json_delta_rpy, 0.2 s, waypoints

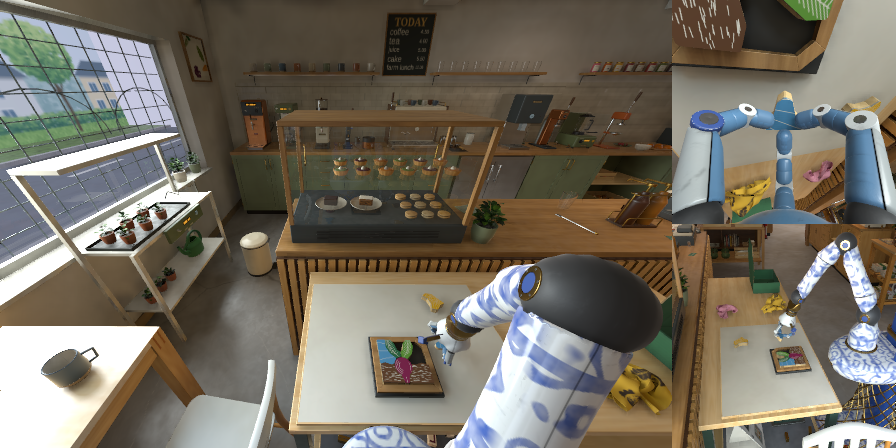R 430 -200 888, 28 -16 -95, 88 -35 32, 20, tips 0 -20 133, 18 11 133, -10 6 132. Base. Camera 30 150 1581, 85 -1 -52, -1 -100 0

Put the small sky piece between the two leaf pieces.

{"arm": {"position": {"x": 6.5, "y": 22.3, "z": -0.3}, "rotation": {"roll": -2.7, "pitch": 2.1, "yaw": 14.0}, "grip": 0.03, "thumb": {"thumb_x": 0.0, "thumb_y": 9.9, "thumb_z": -6.9}, "index": {"index_x": -12.5, "index_y": -8.6, "index_z": -8.5}, "middle": {"middle_x": 10.0, "middle_y": -5.1, "middle_z": -7.1}}, "base": {"forward": 0.1, "left": -0.1, "turn_left": 0.0}}
